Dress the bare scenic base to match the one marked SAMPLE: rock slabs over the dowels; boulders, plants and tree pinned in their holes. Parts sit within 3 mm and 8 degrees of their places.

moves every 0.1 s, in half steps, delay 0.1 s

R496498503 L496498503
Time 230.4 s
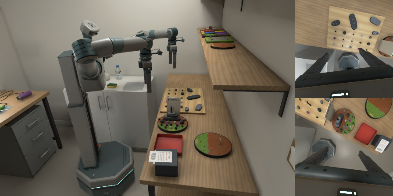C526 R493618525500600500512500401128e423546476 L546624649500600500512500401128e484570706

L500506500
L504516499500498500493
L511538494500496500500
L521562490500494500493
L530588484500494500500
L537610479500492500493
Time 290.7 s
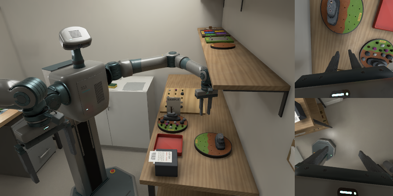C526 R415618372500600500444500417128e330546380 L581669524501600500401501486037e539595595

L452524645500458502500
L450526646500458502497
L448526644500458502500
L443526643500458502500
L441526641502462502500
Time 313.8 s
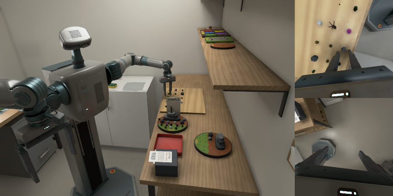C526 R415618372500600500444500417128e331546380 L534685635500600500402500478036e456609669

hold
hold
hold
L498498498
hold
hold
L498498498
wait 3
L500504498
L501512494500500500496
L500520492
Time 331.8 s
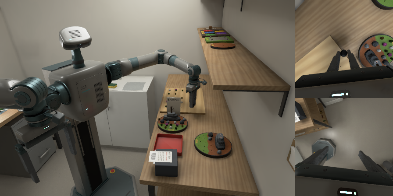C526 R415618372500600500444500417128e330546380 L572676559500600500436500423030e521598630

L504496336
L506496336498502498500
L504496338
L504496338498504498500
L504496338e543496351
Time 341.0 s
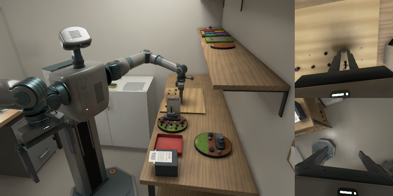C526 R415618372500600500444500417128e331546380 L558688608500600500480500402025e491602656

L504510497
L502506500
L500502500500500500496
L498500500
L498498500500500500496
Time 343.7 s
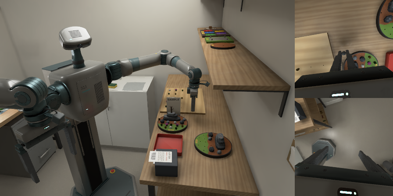C526 R415618372500600500444500417128e330546380 L570676546500600501478501402018e528597619

L520486346e557486361
L518486346500504500500
L518490346
L516490346
L516496346498502498500
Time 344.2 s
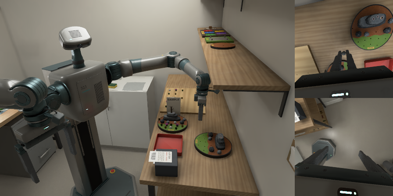C526 R415618372500600500444500417128e330546380 L574674513499600501477501403018e540594590

L516502346
L513516355e506514348
L512530368e497518356
L511544396
L509554427500502498500
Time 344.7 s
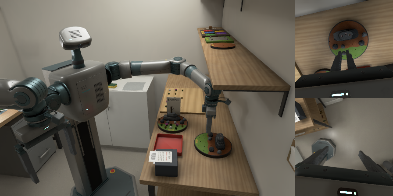C526 R415618372500600500444500417128e330546380 L578676481499600500476500403018e543596558

L505552460
L503542483
L501524496
hold
hold
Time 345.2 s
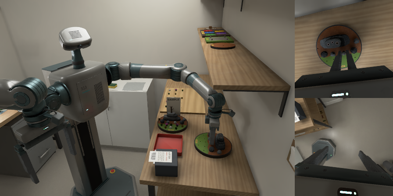C526 R415618372500600500444500417128e330546380 L579686471499600501475500403018e542602546

L498498502
hold
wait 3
L501498506
hold
hold
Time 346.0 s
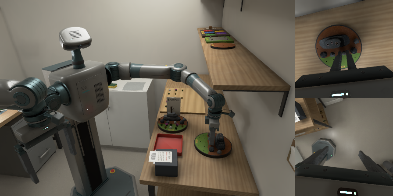C526 R415618372500600500444500417128e330546380 L579686471500600500475500403018e542603546

L499498504
hold
hold
L498498502500494500500
L498498502500484500500
L498498502500474500500
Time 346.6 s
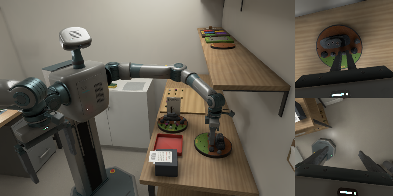C526 R415618372500600500444500417128e330546380 L579686471500600500477500403018e542603547

L498498502500468498500
L498500502498472498500
hold
L499504504
L501506504
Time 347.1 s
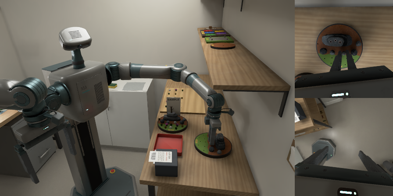C526 R415618372500600500444500417128e330546380 L579686471500600500494500400018e542603547

L501508504
L498508502
L498510502
L498498502
hold
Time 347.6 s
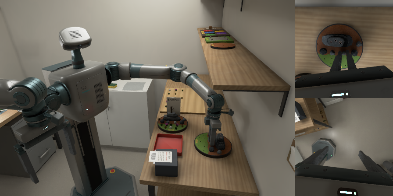C526 R415618372500600500444500417128e330546380 L579687471501600499495500400018e542603547

hold
hold
hold
hold
L498494502502500502500
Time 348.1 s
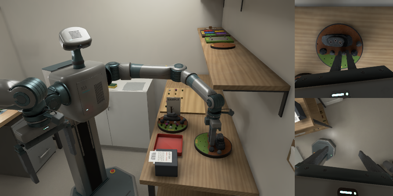C526 R415618372500600500444500417128e330546380 L579687471500600500494500400018e542603548

L498490502
hold
hold
hold
hold
L498498502498500500500
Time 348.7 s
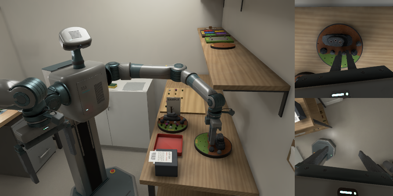C526 R415618372500600500444500417128e330546380 L579686471500600501494501400018e542603547

L500498502496500503500
L500498502493500505500
L500498502491500506500
L500498502489500506500
L498500502
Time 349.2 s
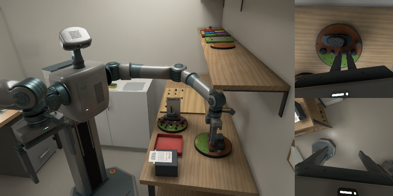C526 R415618372500600500444500417128e330546380 L579686471497600497494497400018e542604548

L498502502
L498504502
L498508502
L498510502
L498510502
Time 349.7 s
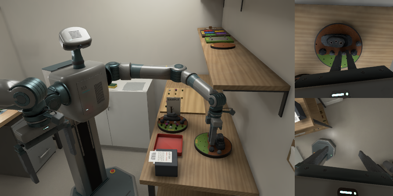C526 R415618372500600500444500417128e330546380 L579687471495600494494494400018e542605550

L498510502
L498512502
hold
hold
hold
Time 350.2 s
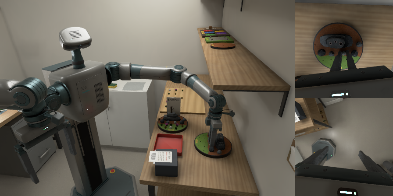C526 R415618372500600500444500417128e330546380 L579689471495600494494494400018e542606549

hold
L498498502500500500510
L498498502500500502506
hold
hold
L498490502
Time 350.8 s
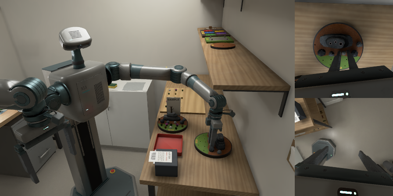C526 R415618372500600500444500417128e330546380 L579689471495600495495494400024e542607549

L498476502
L499454506
L499432514
L497420539e508456541
L496422574e506452574
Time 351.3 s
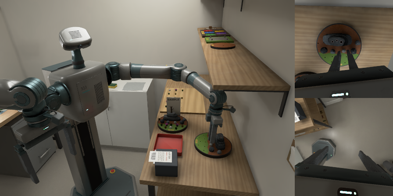C526 R415618371500600500444500417128e330546380 L579681472495600494494494400024e543604550

L492436609
L487456637500500500500
L484472652500502500500
L483486658
L481494660e474494643
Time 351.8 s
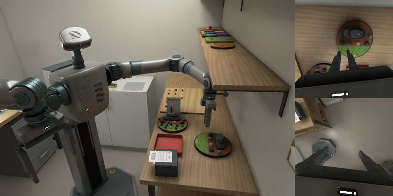C526 R415618372500600500444500417128e330546380 L577671497496600494494494400024e543596574

L481500660502502500500
L479502659
L477502659502502500500
L477502659502502500500
L475502659504504499500
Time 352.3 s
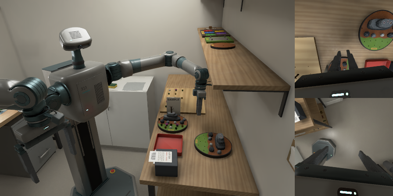C526 R415618372500600500444500417128e330547380 L573671530497600495493495400024e535596605

L475502657504504499503
L473504658
L470504656502502500500
L470502656502502500500
L468502657504504499500
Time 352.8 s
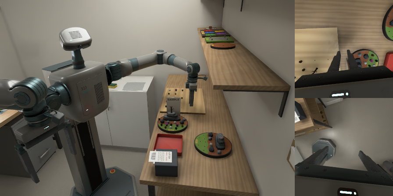C526 R415618372500600500444500417128e330547380 L568672564497600496491496401027e519599632

L468502657
L466502657504504499503
L465502657
L464502655
Re504498497 L462502656502502498500e400514562
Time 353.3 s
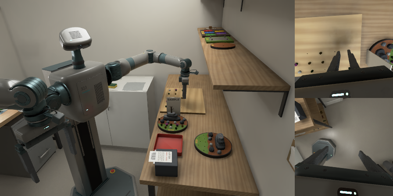C526 R415618372500600500444500417128e330546380 L561673597498600498488498401030e499601651

L462502654504502497500e401516555
L460502654e401516549
L460504654504502499500e410516539
L458504653502504500500
L456506653
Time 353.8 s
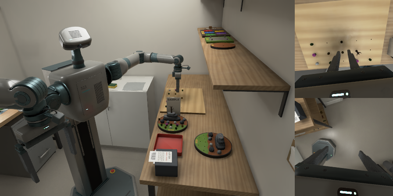C526 R415618372500600500444500417128e331546380 L553673630499600499486499401030e477604663

L456508653
L455514649
L455522641504500499500e440510515
L460534624
L468542598
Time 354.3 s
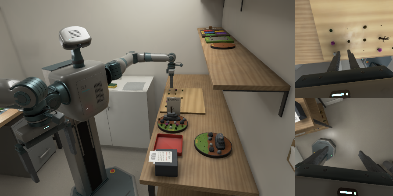C526 R415618372500600500444500417128e331546380 L544677661499600499485499401030e461606668

L478544567
L485540537
L491528518
L495514507
hold
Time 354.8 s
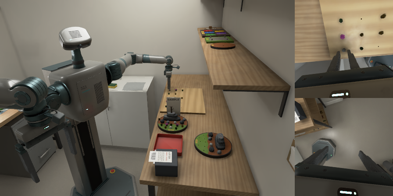C526 R415618372500600500444500417128e331546380 L541685673499600500485500401030e457607669

L498500500500500498500
hold
hold
L500504498
L503510495500500500496
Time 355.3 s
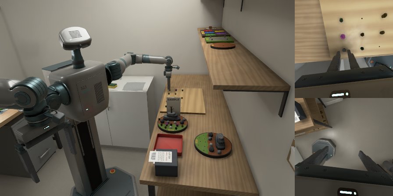C526 R415618372500600500444500417128e331546380 L541686673500600500485500401030e457608669

L505516495
L505518495
L504516497
L502512498
L500506500
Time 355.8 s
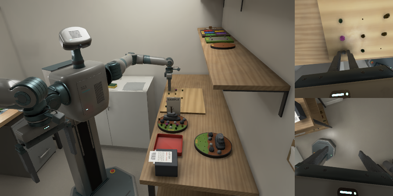C526 R415618372500600500444500417128e331546380 L542690672500600500485500401026e458608669

L498502500500500500496
hold
L498498500500500500496
hold
L498498500500500500496
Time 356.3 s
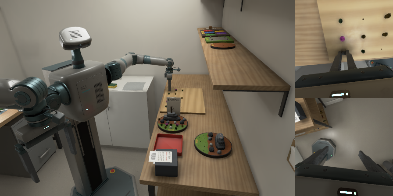C526 R415618372500600500444500417128e331546380 L542690672499600500485500401019e459608669

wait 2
L498496500
L498492500
L498484500
L498476498
L500464490e496500501
L505452475
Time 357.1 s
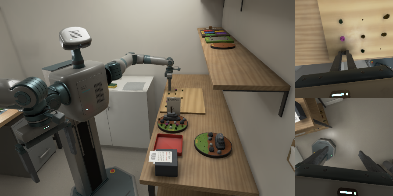C526 R415618372500600500444500417128e331546380 L542689672499600500485500401018e459607669

L518446442
L530446409
L540458378e549490489
Re500498500 L543470362e560496483
L543484351e567498479
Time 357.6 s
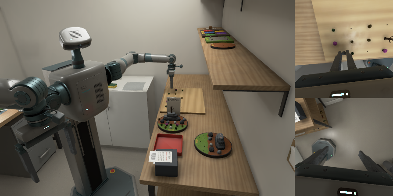C526 R415618372500600500444500417128e331546380 L547679659500600501485500401018e463606668

L543490349e578494473
L539498348
L536498347498502498500
L534498347
L532498345
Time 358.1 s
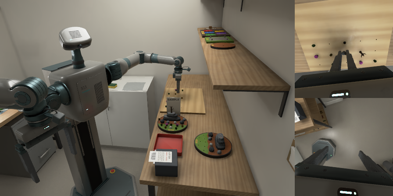C526 R415618372500600500444500417128e331546380 L556677627500600501485501401018e479604662

L530500346
L528500344500502500500
L524500345
L521498343
L517498344498502500500
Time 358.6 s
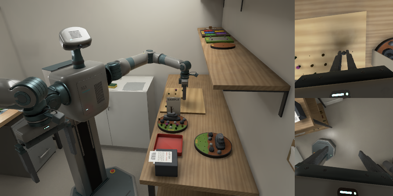C526 R415618372500600500444500417128e331546380 L563677594500600501484501401018e500601650

Re502498500 L515498344e595484409
L513500345
L511500343498502498500
L509500344
L507500342500504498500
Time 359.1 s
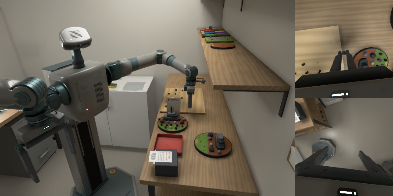C526 R415618372500600500444500417128e330546380 L567678561499600501483500401018e520598631

L503498343e574488372
L501498343
L499498343
L497500344
L493502345498502500500
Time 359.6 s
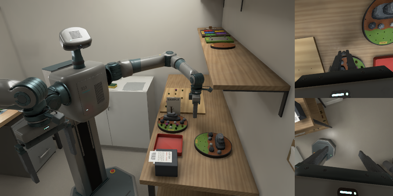C526 R415618372500600500444500417128e330546380 L569678527500600501481501402018e536597604

L491504345e535504359
L488510350e526502359
L488516360
L488522382
L488526407
